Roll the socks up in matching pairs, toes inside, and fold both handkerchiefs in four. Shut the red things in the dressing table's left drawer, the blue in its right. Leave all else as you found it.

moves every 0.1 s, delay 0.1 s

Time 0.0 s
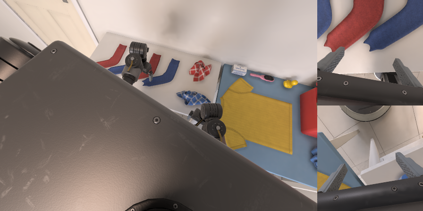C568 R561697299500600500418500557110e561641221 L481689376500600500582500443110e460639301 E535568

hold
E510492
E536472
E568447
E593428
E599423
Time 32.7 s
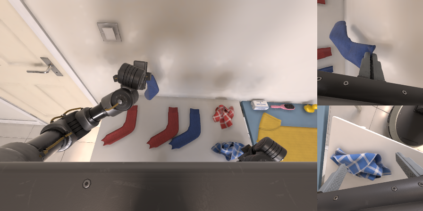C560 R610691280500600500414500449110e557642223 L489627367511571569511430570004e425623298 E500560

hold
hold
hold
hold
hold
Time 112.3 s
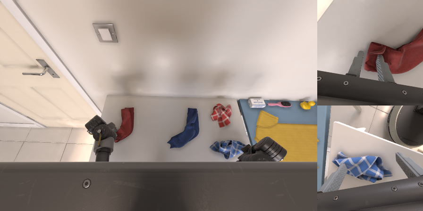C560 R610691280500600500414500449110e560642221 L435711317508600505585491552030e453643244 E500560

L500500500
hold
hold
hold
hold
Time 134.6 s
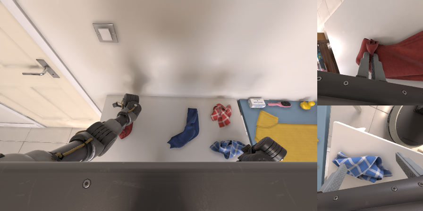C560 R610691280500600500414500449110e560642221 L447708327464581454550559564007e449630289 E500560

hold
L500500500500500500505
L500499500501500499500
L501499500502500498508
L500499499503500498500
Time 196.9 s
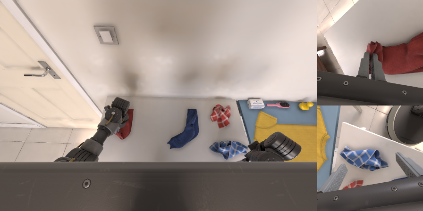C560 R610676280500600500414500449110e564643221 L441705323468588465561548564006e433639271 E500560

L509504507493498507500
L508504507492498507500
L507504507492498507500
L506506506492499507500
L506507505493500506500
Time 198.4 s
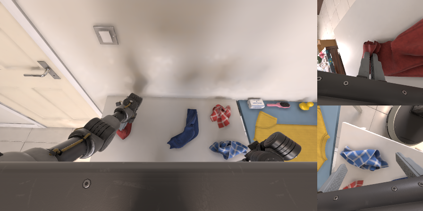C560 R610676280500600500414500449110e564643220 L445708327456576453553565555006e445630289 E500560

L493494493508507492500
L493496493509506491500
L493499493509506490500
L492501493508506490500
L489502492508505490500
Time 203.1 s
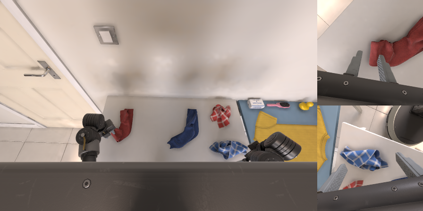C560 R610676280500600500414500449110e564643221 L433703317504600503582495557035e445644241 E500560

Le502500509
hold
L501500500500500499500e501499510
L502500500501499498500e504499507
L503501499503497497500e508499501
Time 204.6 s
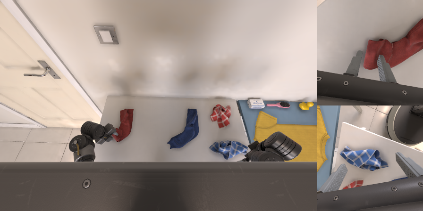C560 R610676280500600500414500449110e565643221 L437711316518597516572476565035e447644239 E500560

hold
hold
L500501500
L500503500
L500503500
L500503500
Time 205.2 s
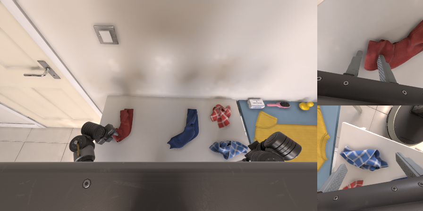C560 R610676280500600500414500449110e565643221 L437712317518597516572476565035e446644239 E500560

L500503500
L500504500
L500504500
L500504500
L500503500
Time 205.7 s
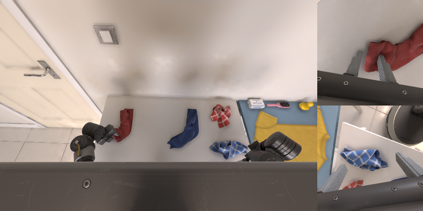C560 R610676280500600500414500449110e565643221 L437714317518597516572476565035e444644238 E500560

L500503500
L500500500
hold
hold
hold
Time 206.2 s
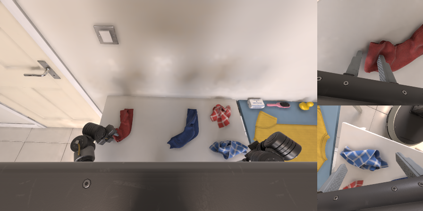C560 R610676280500600500414500449110e565643221 L437714317518597516572476565035e444644238 E500560

hold
hold
L501500501501500499496
L502500501502500498491
L502500502503500497500
L503500502503500497486
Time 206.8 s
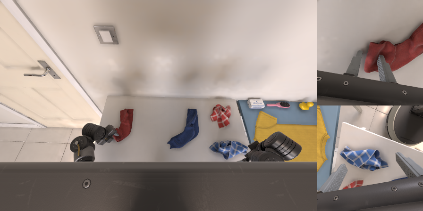C560 R610676280500600500414500449110e565643221 L437714317521596519571472564021e445644239 E500560

L502500502503500497500
L502500502504500496497
L501500502505500494500
L502499502507500492496
L502499502508500490500
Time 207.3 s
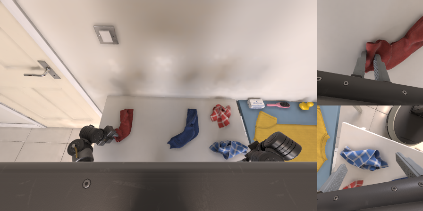C560 R610676280500600500414500449110e565643221 L438714318529592526568461561015e448644240 E500560

L501499501509500490500
L501499501510501489500
L501499501509500490500
L500499501505500494500
hold
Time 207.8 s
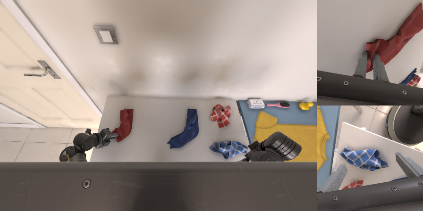C560 R610676280500600500414500449110e565643221 L439713319544581539560441554015e445644242 E500560

L500500500
L500500500500500500493
L500500499500500500493
L500500500500500500493
hold
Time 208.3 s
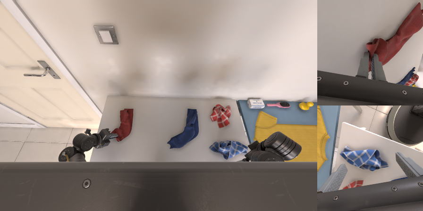C560 R610676280500600500414500449110e565643221 L439713319544581539560441554008e445644242 E500560

L500500500
hold
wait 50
L500499500498500502500
L500497500496499504500
L501495501494499507500
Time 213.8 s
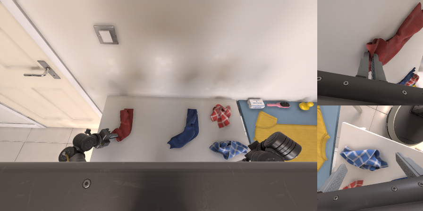C560 R610676280500600500414500449110e565643221 L439713318543582538561443555008e446644242 E500560

L501494501492500509500
L501493501491500510500
L501493501490499510500
L501494501490499510500
L500494501491499510500
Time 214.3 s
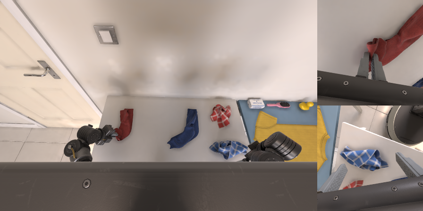C560 R610676280500600500414500449110e564643221 L439709319527593524568463563008e450644242 E500560

L500495501491499511500
L501495501491499510500
L501496500491500510500
L501496501491499510500
L501496501490499510500
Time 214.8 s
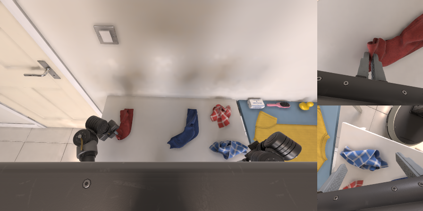C560 R610676280500600500414500449110e565643221 L440707319509599508572488568008e442644242 E500560

L501496501490499509500
L501496501490499509500
L501496501490499510500
L501496502491499510500
L501496502490499509500
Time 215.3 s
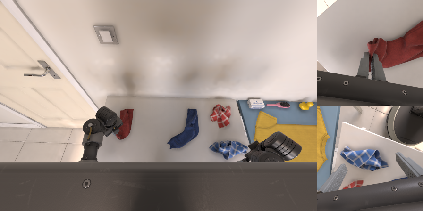C560 R610676280500600500414500449110e564643221 L440705320489599489570516570008e437644252 E500560

L502496501490499509500
L503496502490499509500
L502497502490499510500
L502498503490499510500
L503499503490498509500
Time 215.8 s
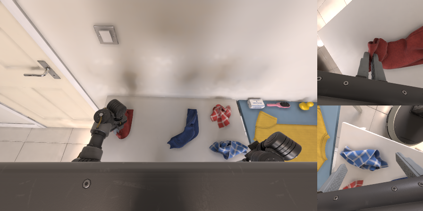C560 R610676280500600500414500449110e564643221 L441703321474593473564538566008e437641265 E500560

L504500504490498509500
L505502505490498509500
L506503506490498509500
L507504506490498509500
L507505507491498508500
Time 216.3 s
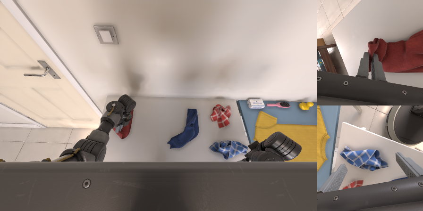C560 R610676280500600500414500449110e564643221 L444705323459578453552562559008e441634282 E500560

L508508509493499506500
L509510509496500504500
L510510508497500502500
L507507506
L502503504500500501500
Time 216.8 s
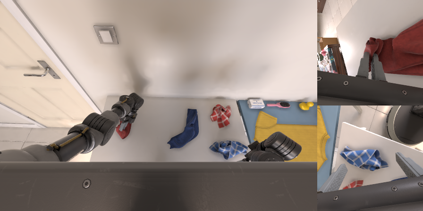C560 R610676280500600500414500449110e564643221 L448709328454571447547571553008e453619302 E500560

hold
hold
hold
Le498501499
L500501501502500498500e492499503
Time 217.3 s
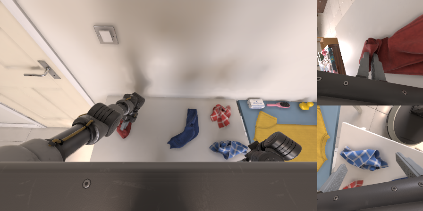C560 R610676280500600500414500449110e565643221 L448709328453571447546571554008e455618304 E500560

L501502501504500496500e487497505
L500501500505500495500e485500503
L500501500505500495500
L500502500505499495500
L501502500505499495500
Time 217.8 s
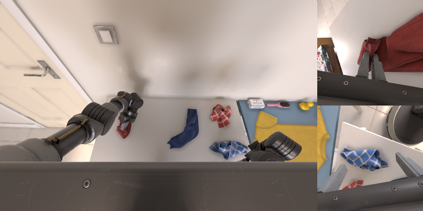C560 R610676280500600500414500449110e565643221 L448710328458578453551563558008e448619303 E500560

hold
L500500500501500499500
L500500500
hold
hold
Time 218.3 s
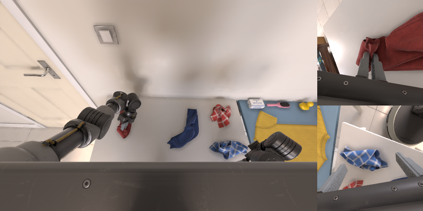C560 R610676280500600500414500449110e565643221 L448710328461581456553559561008e445621301 E500560

hold
L501499500501500499504e498500500
L501499500502500498507e496502498
L500499500503500497500
L499499500503500497508
L499499500502500498500
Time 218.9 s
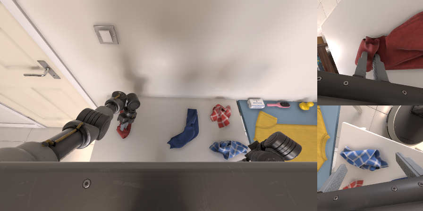C560 R610676280500600500414500449110e564643221 L449710328464584459555555563021e443623299 E500560

L500499500502500498500
hold
hold
hold
L502499502502500498503
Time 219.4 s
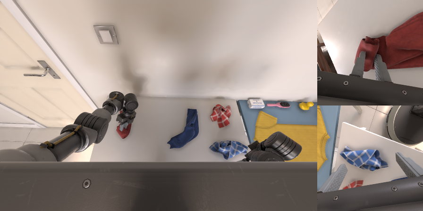C560 R610676280500600500414500449110e565643221 L449710329466585461556552564022e442624298 E500560

L504497504505500496506
L504495505507500494500
L504494505509500493503
L504494505510500492500e496516474
L503495503510499492500e498518470
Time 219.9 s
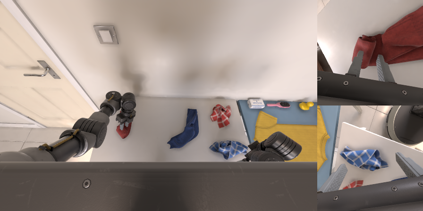C560 R610676280500600500414500449110e565643221 L451707331476593473562536570031e440630290 E500560

L501495501509499492500e500517471
L500495500508500493504e501515473
L498495497507500494500e502512474
L496495494506500495500e503511473
L492495491506500495500e504512471
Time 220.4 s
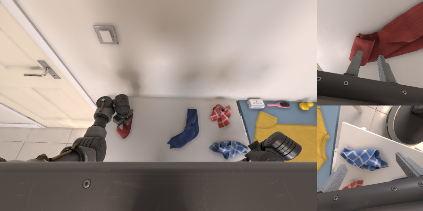C560 R610676280500600500414500449110e564643221 L450704331488598487564518574035e441637275 E500560

L490496488507500494503e505512468
L487496485507500494500e506511466
L487496484506500495500e507509467
L488497486505500496500
L491498489504500497500
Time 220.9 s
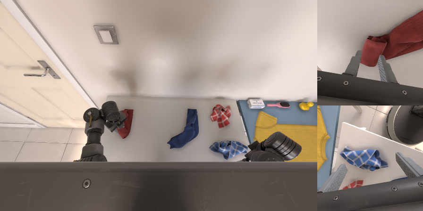C560 R610676280500600500414500449110e565643221 L445702324498600497565504576038e444642259 E500560

L495499494
hold
hold
L500500500502501498500
L500501499505501496497e494502487
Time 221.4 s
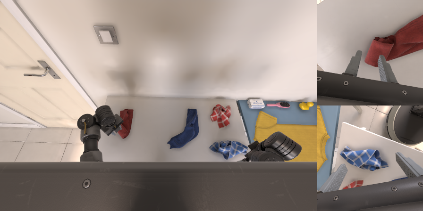C560 R610676280500600500414500449110e564643221 L443702322501600501566499575038e445643256 E500560

L500503498508501493500
L501504499510502491500e481503474
L502507499511502490500e476502471
L502508500511502490500e472501473
L501511500509502492500
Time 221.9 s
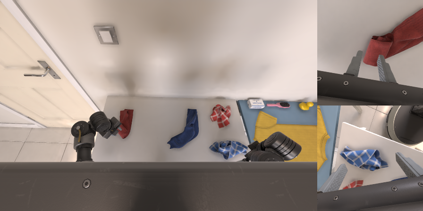C560 R610676280500600500414500449110e564643221 L444704321514598515566479572035e434644244 E500560

L501513501506501495500
L501513501503500497500
L500512500
L500507500
L500502500
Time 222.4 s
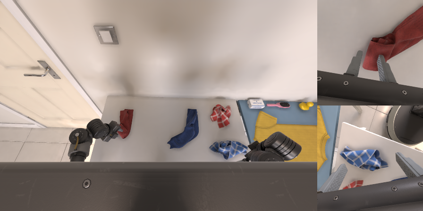C560 R610676280500600500414500449110e564643221 L444711322521595522565470569035e428644240 E500560

hold
hold
L500501500
L500502500
L500503500
L500503500
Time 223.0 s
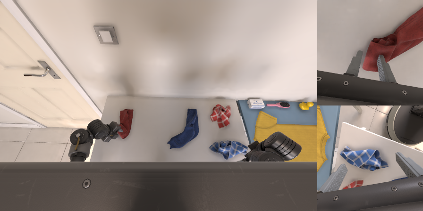C560 R610676280500600500414500449110e564643221 L444712322521595522565469569035e428644240 E500560

L500503500
L500503500
L500504500
L500504500
L500503499
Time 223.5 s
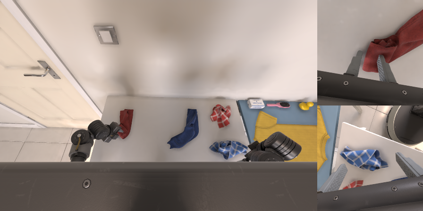C560 R610676280500600500414500449110e564643221 L444713322521595522565469569035e427644240 E500560

L500503499
L500504500
L500504500
L500500500
hold
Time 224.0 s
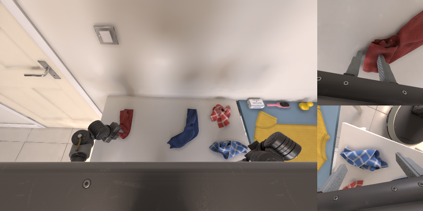C560 R610676280500600500414500449110e564643221 L444714322521595522565469569035e427644240 E500560

hold
hold
hold
hold
L501501501501500500494
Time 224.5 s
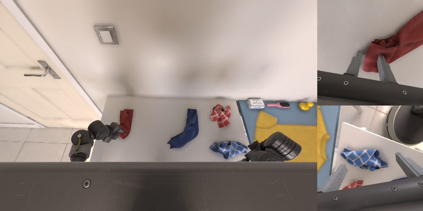C560 R610676280500600500414500449110e564643221 L444713322521595523565469569035e427644239 E500560

L502501502501500500490
L502501502501500499500
L502501502502500498488
L502501501504500496500
L501501501506500495496
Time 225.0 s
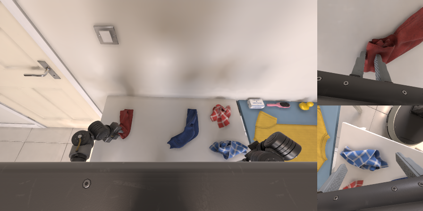C560 R610676280500600500414500449110e564643221 L445713323525593528564463567018e426644238 E500560

L501500502507500493500
L501500502509500491496
L502500502510500490500
L502500502512500489500
L501499502512500489500
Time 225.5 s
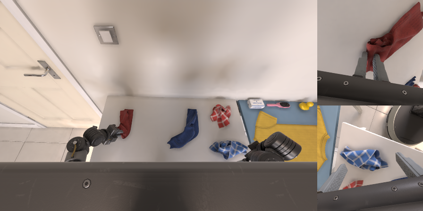C560 R610676280500600500414500449110e564643221 L446713324538583541557444560015e425643233 E500560

L500499501512500489500
L500499501508500493500
hold
hold
L500500500500500500493
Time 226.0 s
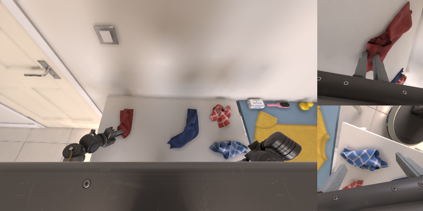C560 R610676280500600500414500449110e564643221 L446713324547573550550432553015e424643230 E500560

L500500500500500500493
L500500500500500500493
L500500500500500500494
hold
hold
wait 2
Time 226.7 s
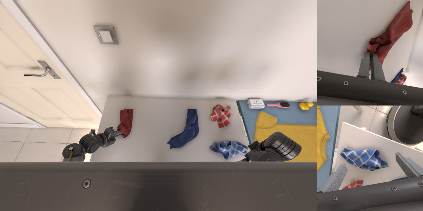C560 R610676280500600500414500449110e564643221 L446713324547573550550432553006e424643231 E500560

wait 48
L500499500497499502500
L500497501495499504500
L501495501493498506500
L501494501491497507500
L501494501490497508500
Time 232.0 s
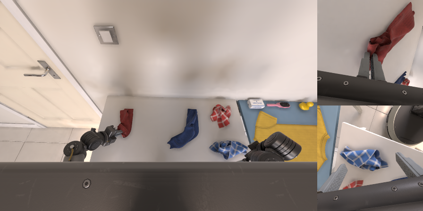C560 R610676280500600500414500449110e564643221 L446711324538582542554443562005e426643231 E500560

L500494501489497509500
L500494501489497509500
L500495500490497508500
L500495500490497508500
L500496500489497509500
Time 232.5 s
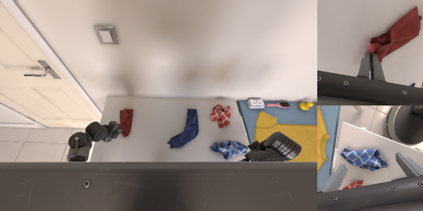C560 R610676280500600500414500449110e565643221 L446708324523593529557463573005e429644237 E500560

L501496500489497509500
L501497500489497508500
L501497500489496507500
L501497499489495506500
L501497499489495506500
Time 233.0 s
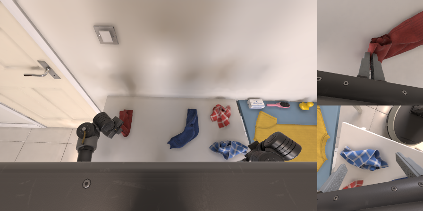C560 R610676280500600500414500449110e564643221 L446706324508599509555488583005e437644247 E500560

L501497499489495506500
L501497499489495506500
L501497499489495507500
L502497499489495507500
L501497499488494506500
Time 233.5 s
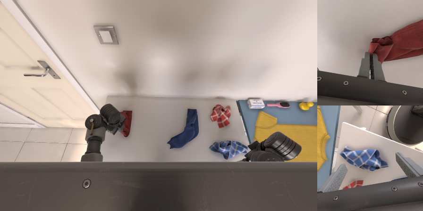C560 R610676280500600500414500449110e564643221 L447705323497600491548509587005e443643256 E500560

L501497499488494506500
L501498499489495506500
L501498498489495506500
L501498498489495506500
L501498499489495505500
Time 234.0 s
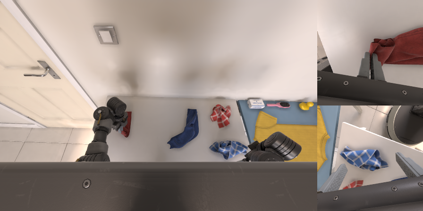C560 R610676280500600500414500449110e564643221 L447704323488595470537532587005e445640267 E500560

L501498499489495505500
L501499499488496505500
L501499498487496504500
L501499498488496503500
L501500499488496503500
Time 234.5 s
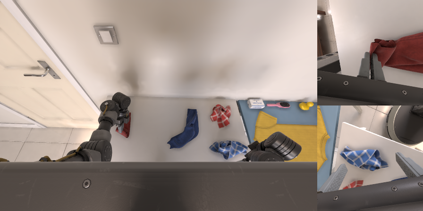C560 R610676280500600500414500449110e564643221 L448703322484584449526554580005e446636279 E500560

L501500499488496504500
L501500499488496504500
L501500499488496503500
L501500500488496503500
L502500500490497502500
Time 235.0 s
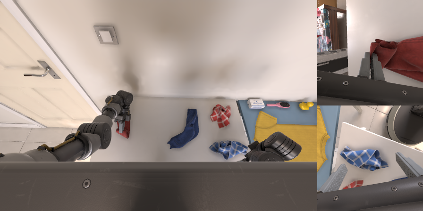C560 R610676280500600500414500449110e564643221 L449704321484568428516574566005e445625296 E500560

L500500500493498502500
L499500499
L499499500499499501500
L500500499
hold
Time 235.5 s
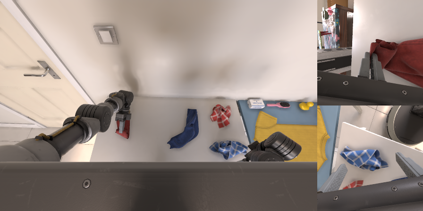C560 R610676280500600500414500449110e564643221 L448703321484564425513577562005e446617306 E500560

hold
L501501502501500500500
L501501504502499499500
L501500507504499499500
L500501509505498499500
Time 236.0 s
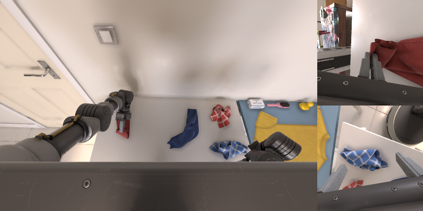C560 R610676280500600500414500449110e564643221 L449704323485566427513575565005e445618305 E500560

L501502510505498499500
L501502510505498499500
L502502511505498499500
L501503510504497499500
L501503509504498500500
